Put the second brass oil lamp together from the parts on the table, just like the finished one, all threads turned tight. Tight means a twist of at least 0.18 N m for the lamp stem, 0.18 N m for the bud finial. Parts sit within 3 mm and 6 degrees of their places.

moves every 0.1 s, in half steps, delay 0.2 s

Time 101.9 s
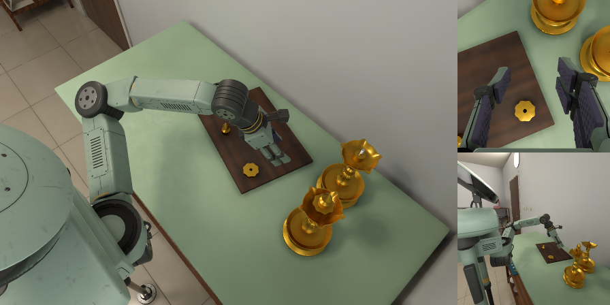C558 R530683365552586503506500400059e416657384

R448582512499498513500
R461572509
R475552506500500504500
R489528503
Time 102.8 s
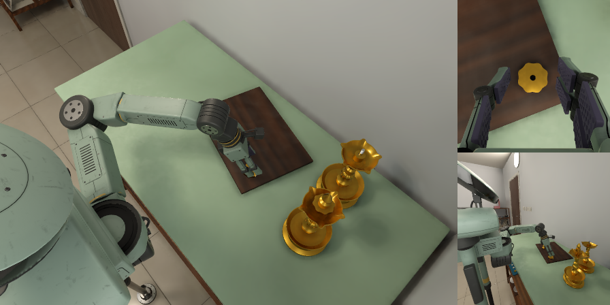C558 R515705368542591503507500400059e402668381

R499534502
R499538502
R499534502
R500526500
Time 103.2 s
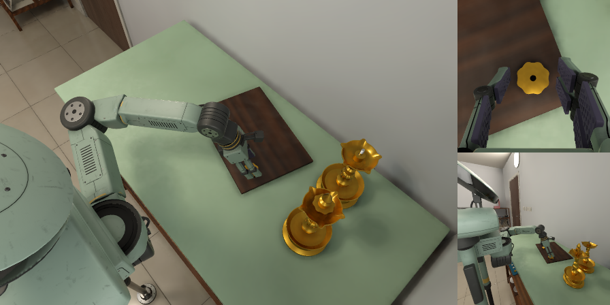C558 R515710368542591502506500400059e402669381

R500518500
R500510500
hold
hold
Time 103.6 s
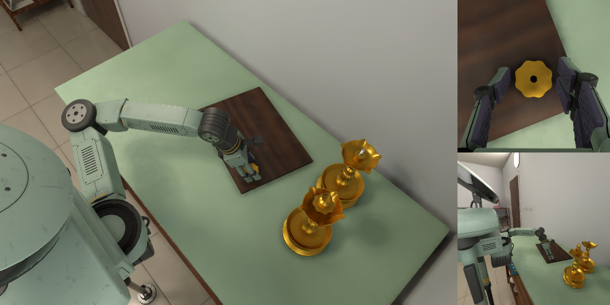C558 R515714368542591502506500400059e401672381

hold
R500498500500500500460
R500500500500500500460
R500500500500500500460
R500500500500500500460
R500500500500500500460
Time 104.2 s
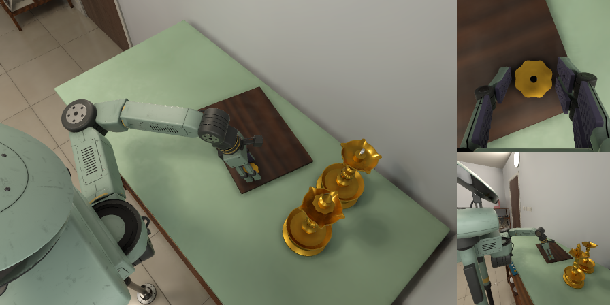C558 R515715368542591502506500400054e401672381

R500500500500500500490
R500500500500500500490
R500500500500500500490
hold
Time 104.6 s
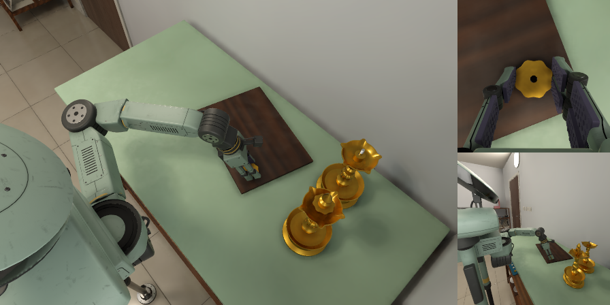C558 R515715368542591502506500400044e401673381

hold
hold
hold
R503476499
R508452498
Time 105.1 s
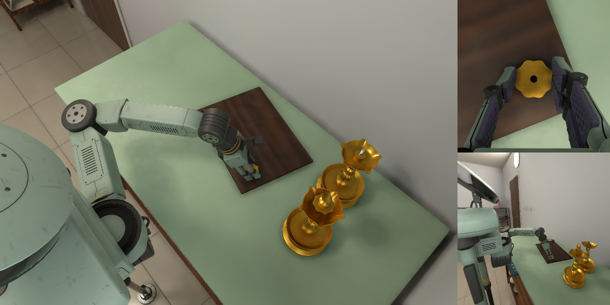C558 R515715368542591502506500400044e401673381

R519426496500498500500e528462508
R530412493500496500500e543452510
R541406490500496500500
R550410488500496500500
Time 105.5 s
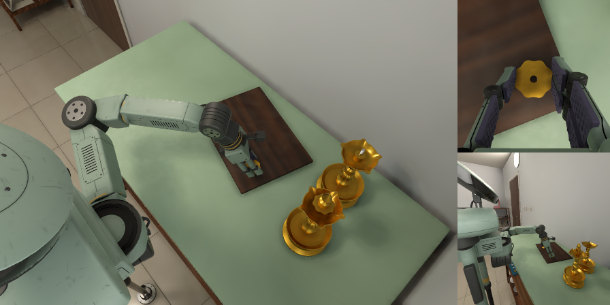C558 R517706368542591503507500400044e404668382

R558412487501496498500
R563420485501496498500
R569424484
R574428483500496500500
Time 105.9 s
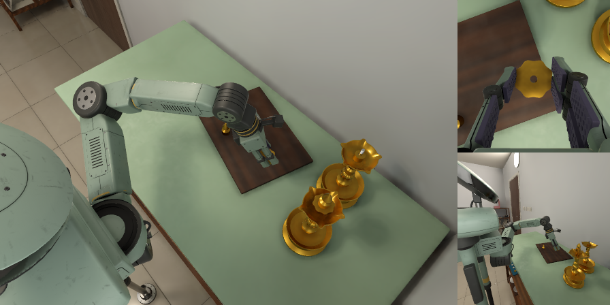C558 R527687366542591504510500400044e416656384

R577432482e592466496
R580438481501496498500e601484497
R585442480501496498500e608498497
R588448479501494498500e609494488
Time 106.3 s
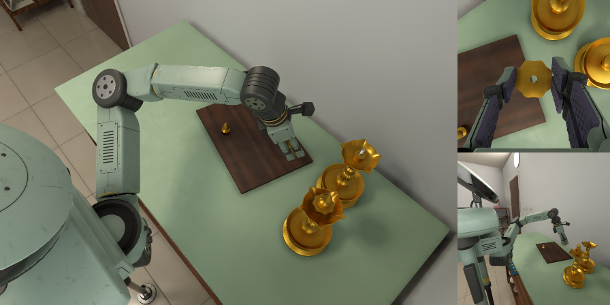C558 R541672362541591505512500401044e434645383

R591454479501494498500e600482475
R593458480501494498500e602486469
R591466479501494498500e600500468
R587478481501494498500
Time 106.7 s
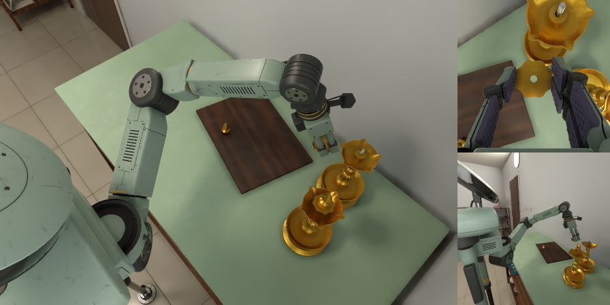C558 R560662358541591506515500401044e456643380

R573492484
R554498489
R528502494
hold
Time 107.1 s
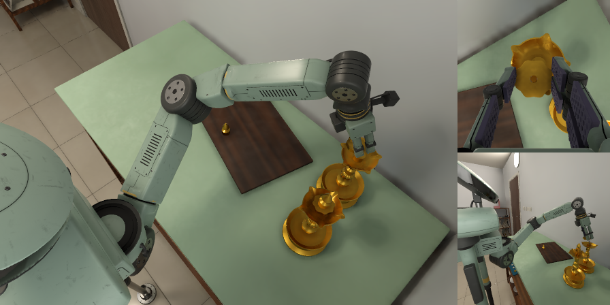C558 R577657354540591508519500402044e475642373

R499500502
hold
R500500500500498500500
R500504500
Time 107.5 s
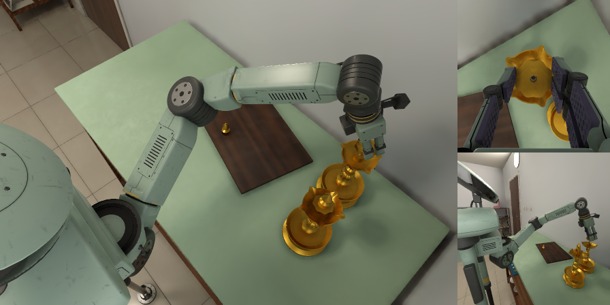C558 R581657353541591508519500402044e478642371

R500508500
R499512502
R499512502
R500512500
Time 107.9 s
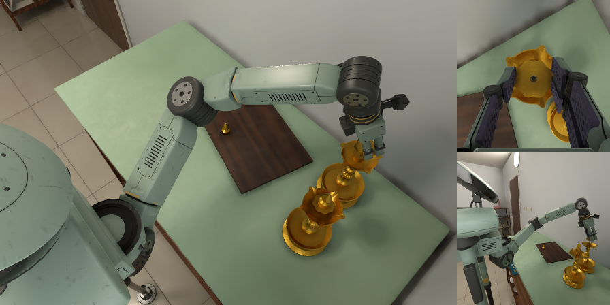C558 R581658353541591509520500402044e478642372

hold
R500502500
hold
hold
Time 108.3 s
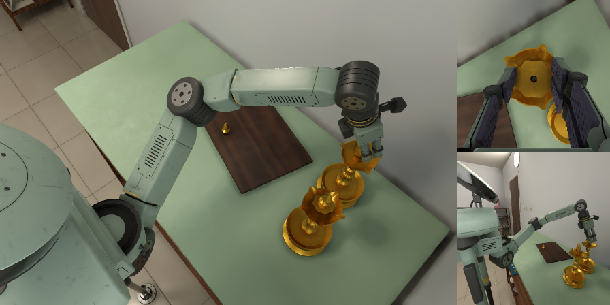C558 R581660354541591509520500402044e477643372

R500502500
R500514500
R500526500
R500526500
R500516500500500500514
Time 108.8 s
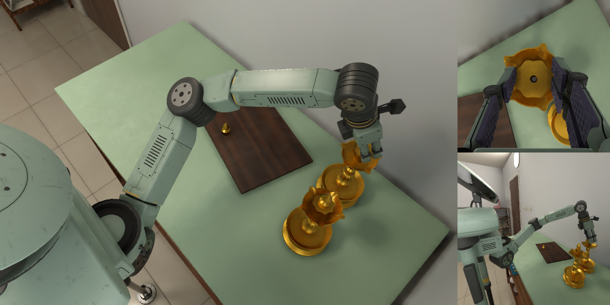C558 R581662354541591509520500402044e477644373

hold
R500502500
hold
hold
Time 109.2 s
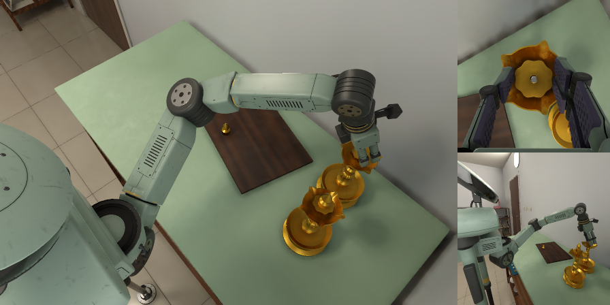C558 R581665354541591509520500402050e477645374

hold
R493484503499494502500
R488470509498486503486
R471470517497468508500
R453484530495450511500
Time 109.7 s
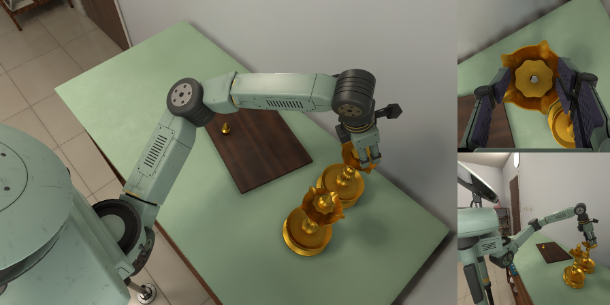C558 R581664354541591509521500402058e477645374

R433496543494438513500
R419504551493436512500
R405512559493436512500
R401518561490438513500
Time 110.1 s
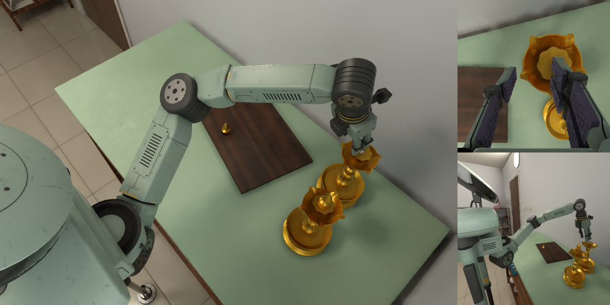C558 R572660360531594517550499414044e473639372

R397526563488440511500e433506524
R394530564488440509500e426512527
R394534564489442507500e420516526
R398536561487446506500
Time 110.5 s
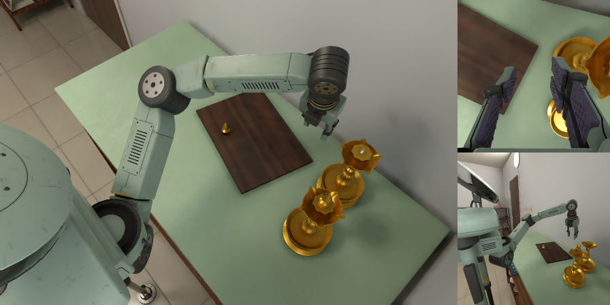C558 R552664372515597521583500444044e460637376

R401542561488448504500
R401544561488446504500
R402550559486444503500
R405556559486444500500
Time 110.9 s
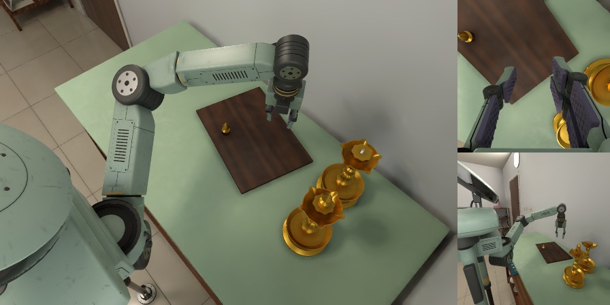C558 R531671384504599517598499481044e443641381

R411562556487444499500
R413566552487442499500
R421574547488444497500
R435574540490454496500
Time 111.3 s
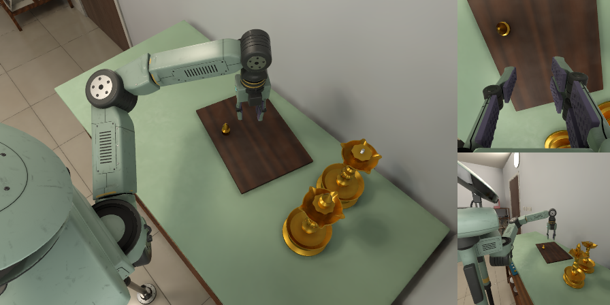C558 R511683396499600508598499521044e425646383

R453566530494472499500e455542500
R470550519
R486528508500498500500
R493510503
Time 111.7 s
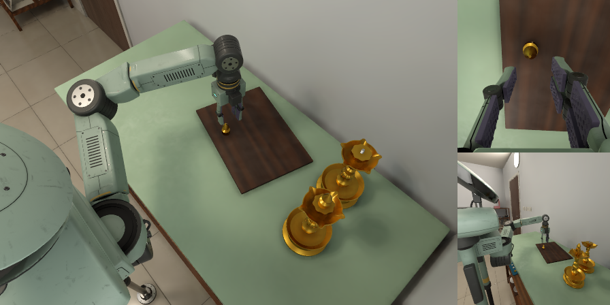C558 R497697405500600500586500551044e412655382

hold
hold
R502524501
R502548501
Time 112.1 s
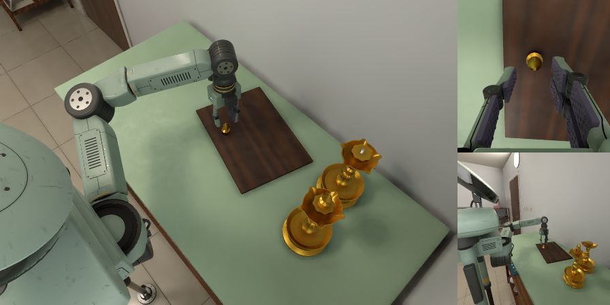C558 R495701406500600500585500552044e409657382

R500562500
R498558499
R498544499
R500528500
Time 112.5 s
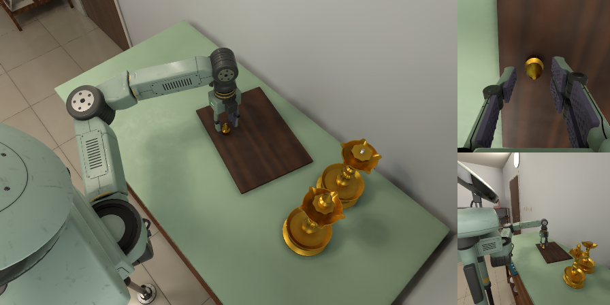C558 R495709406500600500586500552044e409661383

R501514498
hold
R500500500
hold
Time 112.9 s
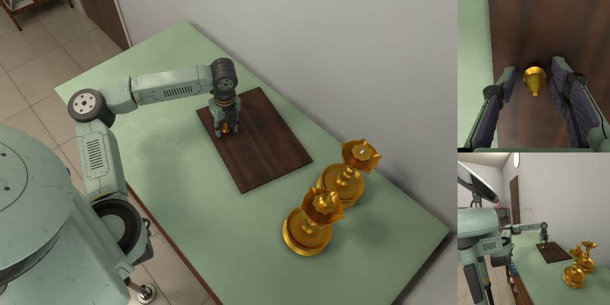C558 R495716406500600500586500552044e408664383

R502500501500500500460
R500500500500500500460
R500500500500500500460
R500500500500500500461
hold
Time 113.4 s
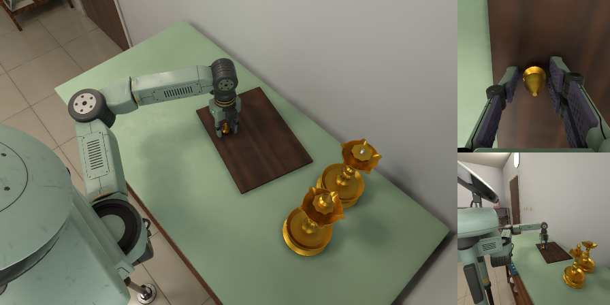C558 R495716406500600500586500552035e408664383

R500500500
hold
hold
hold
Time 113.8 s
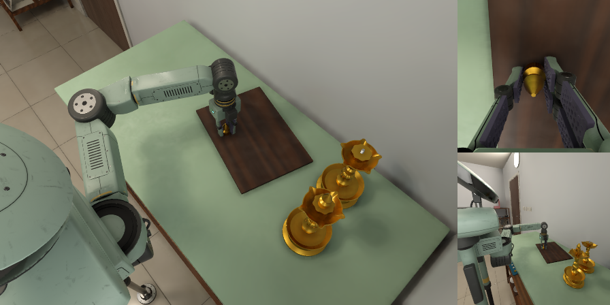C558 R495716406500600500586500552025e408664383

hold
R506476499
R512450496500498500500
R525424487500494500500
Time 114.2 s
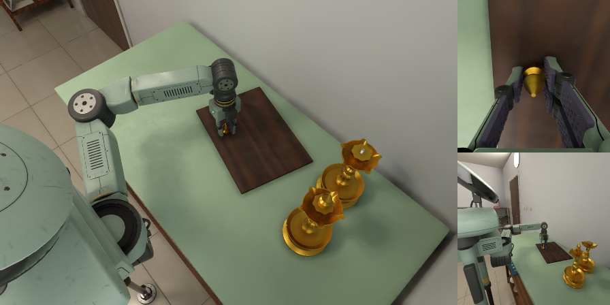C558 R495716406500600500586500552025e408664383

R538414477500492500500
R551412468500490500500e554456503
R561414463500490500500
R566424459500492500500
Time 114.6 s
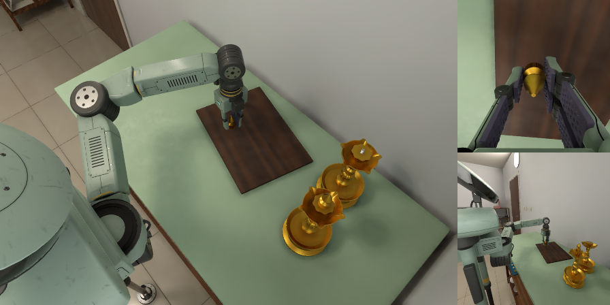C558 R501700402500600500583500555025e413657383

R569430458500492500500
R576434453500492500500
R579438453500492500500
R581442449500492500500
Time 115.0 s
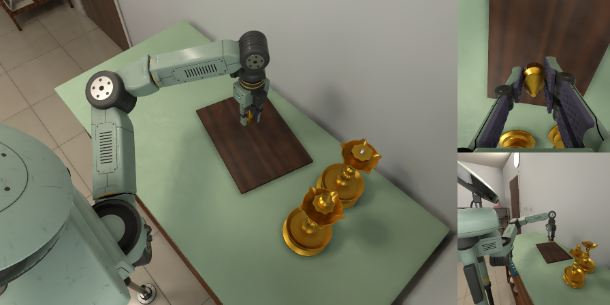C558 R515684394500600500579500561025e426647383

R580448451500490500500
R584450449498490499500
R584456449499492497500
R585458447501492498500
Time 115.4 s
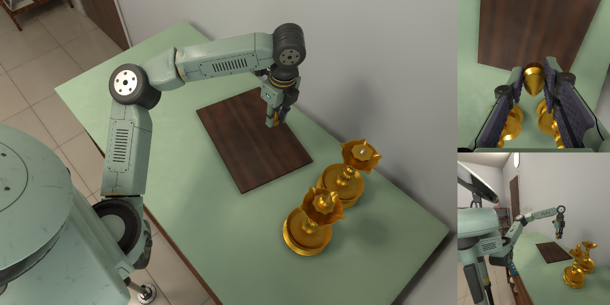C558 R532673384499600500575501566025e444639380

R588462446501492498500
R590464446501492498500
R590470446501492498500
R590472443501490498500
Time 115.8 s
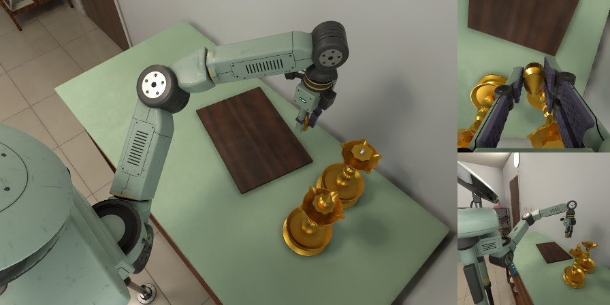C558 R550664373500600499571501570025e462634374

R590476443500488500500
R587484448501488498500
R580492451501490498500
R565498460501492498500
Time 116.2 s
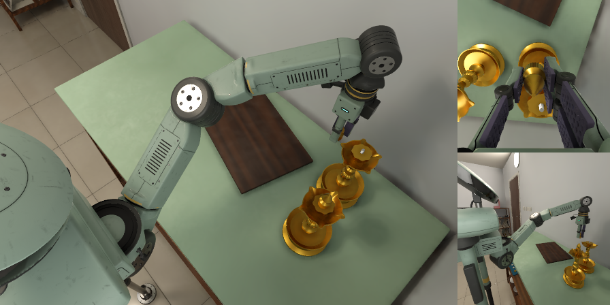C558 R568659361499600499566501575025e482631362

R547502473
R525504487
R509502496
hold
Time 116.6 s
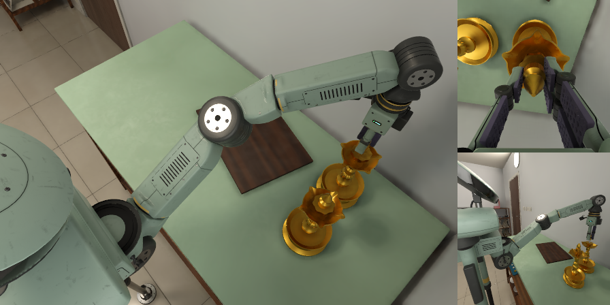C558 R580659354500600499563501578025e497633350

hold
hold
R500504500
R500510500
R500512500
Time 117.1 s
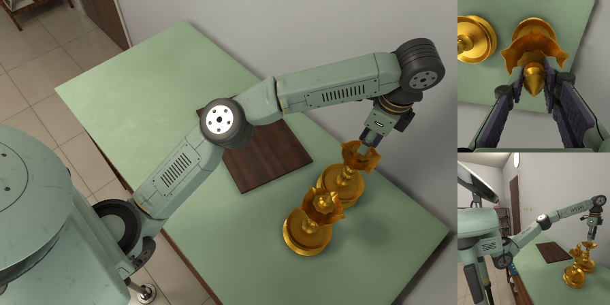C558 R581659354500600500563500578025e498633349

R500512500
R500510500
R499512502
R499508502
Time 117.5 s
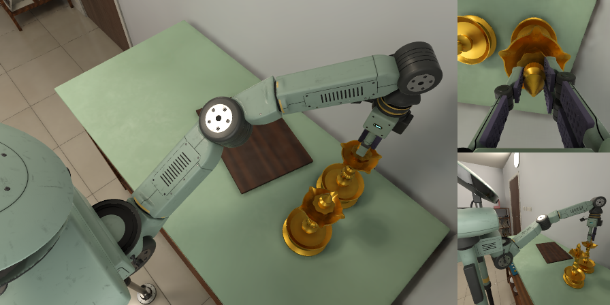C558 R581661354500600500563500578025e497634351

R500498500
R499498502
hold
hold
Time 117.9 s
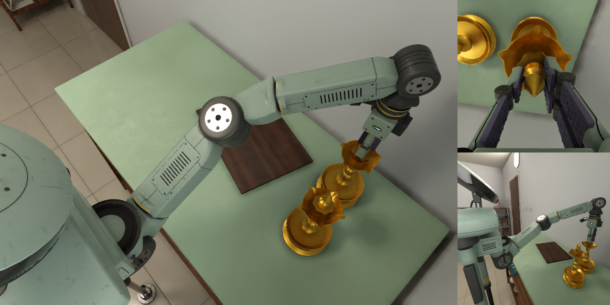C558 R581662353500600499563501578025e497634351

hold
hold
R498498503502544501500
R498500503503590499500
R498500503501610498500
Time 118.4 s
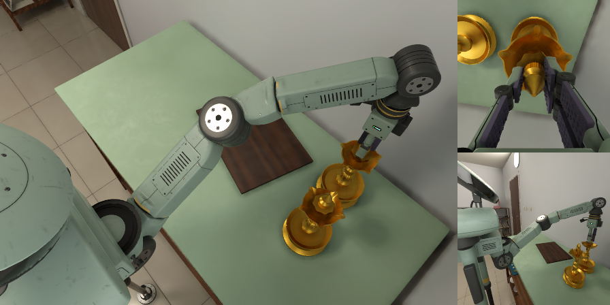C558 R581662353500600499565501576025e497634351

R498500503501612498500
R499500502501614498500
R499500502501616498500
R499500502501616498500
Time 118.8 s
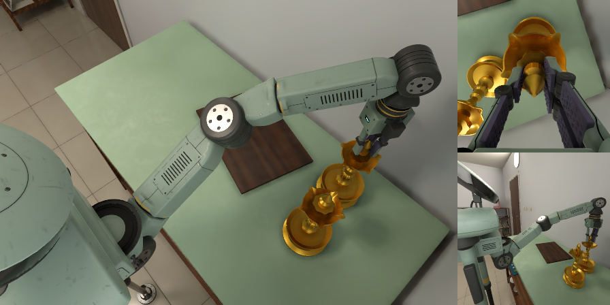C558 R581662354499600499599501510025e498636352

R499500502501614498500
R499500502501616498500
R499500502498614499500
R499500502498612499500
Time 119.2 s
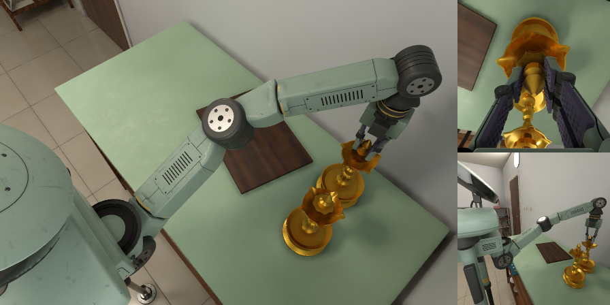C558 R581662354499600500582501443025e499637352

R497500501498614499500
R497500501498614499500
R497500501498612499500
R497500501499614502500
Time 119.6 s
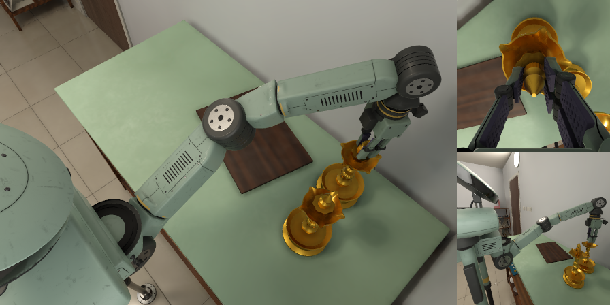C558 R581662354500600501506501400025e499638353

R497500501499614502500
R496500502499614502500
R496500502499616502500
R496500502499614502500
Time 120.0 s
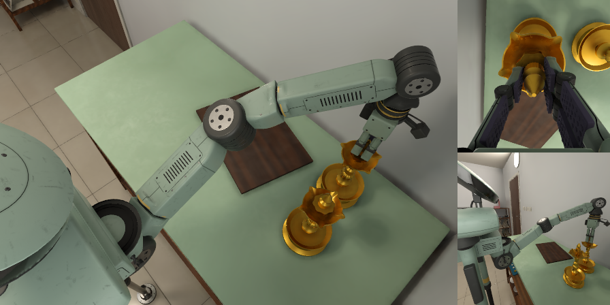C558 R581662354500600500432501427025e499640353

R496500502499614502500
R496500502499614502500
R496500502502614501500
R496500502502616501500
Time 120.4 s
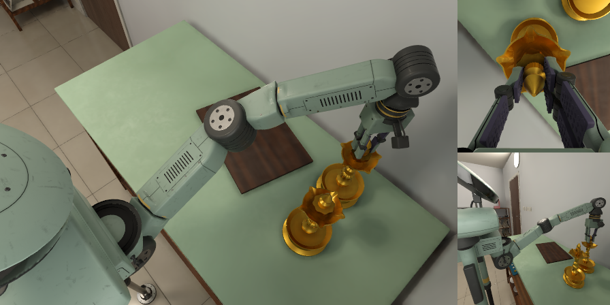C558 R581662354501600500400501498025e500641353

R496500502502614501500
R496500502501614503500e499496497
R496500502501606503500
R496500502502568501500
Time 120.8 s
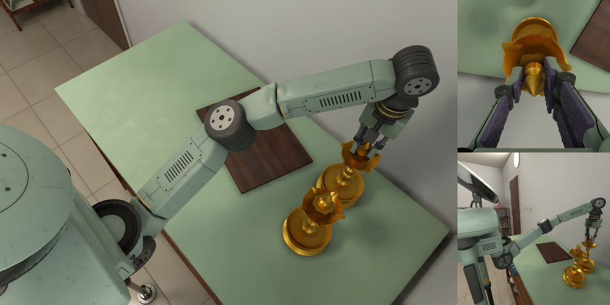C558 R581662353501600500430501571025e500641354

R498500503502526501500
hold
hold
R498500503502500501510
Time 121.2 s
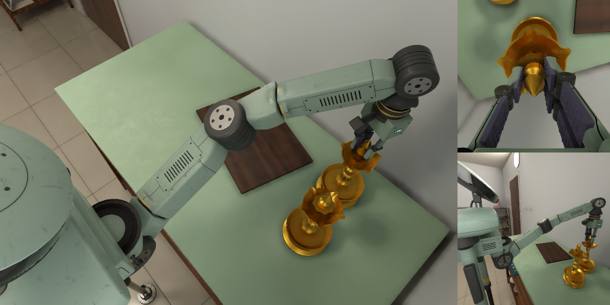C558 R581662353501600499463501593025e500641354

hold
hold
hold
R498500499500494500500
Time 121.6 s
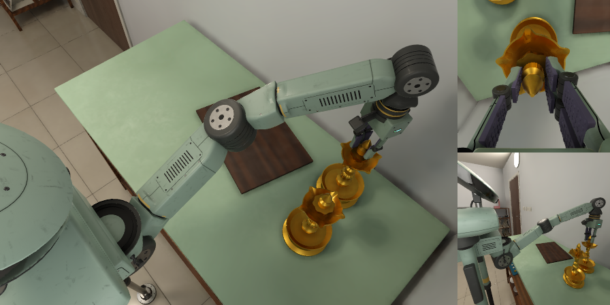C558 R581662354500600500463500593032e500641354

R498500499500454500500
R500500500500412500500
R500500500499388502500
R500500500499384502500
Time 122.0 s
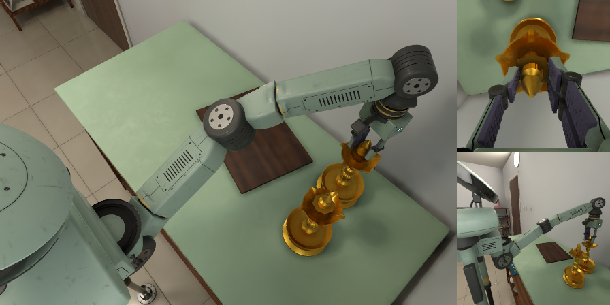C558 R581662354500600500445500583035e499641354

R500500500500382500500
R500500500500384500500
R500500500500382500500
R502500501500384500500
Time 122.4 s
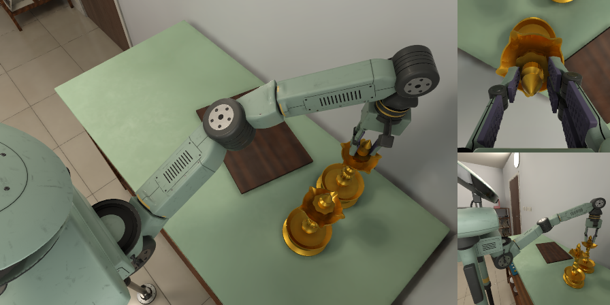C558 R581662354500600500401500516035e499640353

R500500500500382500500
R500498500500382500500
R500500500500384500500
R500500500500382500500
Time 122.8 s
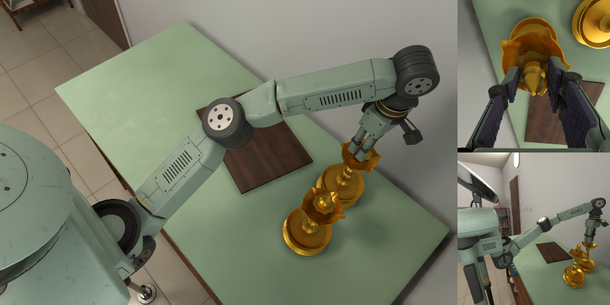C558 R581662354500600500422500438035e499639353

R500500500500382500500
R500500500500384500500
R500500500500384500500
R500500500500382500500
